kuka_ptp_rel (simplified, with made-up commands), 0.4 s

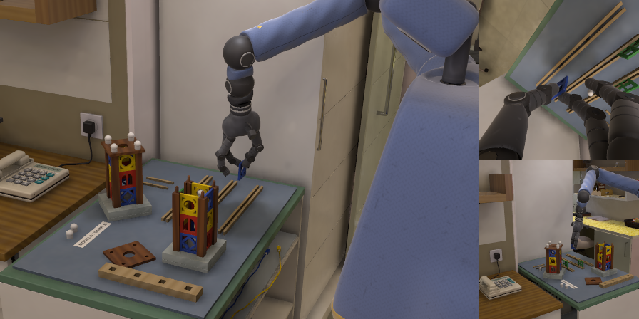R joints 118 42 -127 112 -76 4 98, 730 -348 152, 7 -21 -98, 56 82 -13, 22, tips 0 -12 177, 15 57 178, -15 8 177. Torso joints 650. Base. Camera -287 1128 930, 53 -75 -39, -81 -58 4

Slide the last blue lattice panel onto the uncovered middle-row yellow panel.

PTP_REL {A1 3.55, A2 -8.86, A3 2.16, A4 1.16, A5 -0.02, A6 6.96, A7 8.50}
GRIP(6.7)
SET_torso({t1 -0.9})
SET_base({forward 0.0, left 0.0, turn_left -0.04})
